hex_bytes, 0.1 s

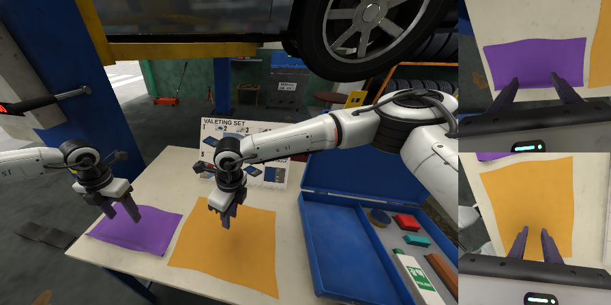R 1 460 266, 0 100 0, 50 0 87, 32. L -349 472 283, -2 100 0, 99 2 -14, 80. Base. Camera 558, 0 59 80, 100 0 0

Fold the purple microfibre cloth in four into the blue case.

800800800800800800C0680581A7FF7E07F98305FE800800800
